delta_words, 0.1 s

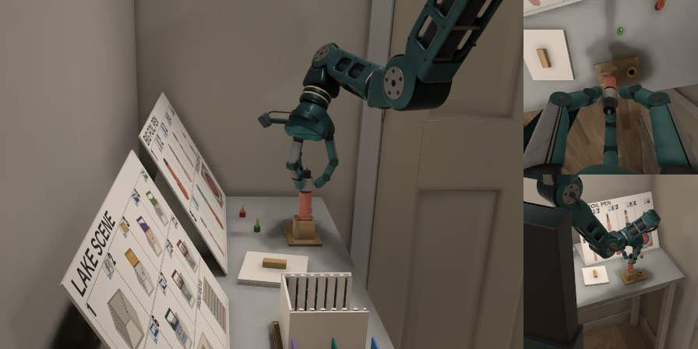R 104 378 1134, 0 100 -1, 61 0 80, 31, tips 0 -24 153, 20 12 152, -20 12 152. Base. Camera 511, 1 31 95, 100 -3 0

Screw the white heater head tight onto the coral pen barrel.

R right 0 tipaway 0 close 6t500505500i496498500m504497500 B500500500
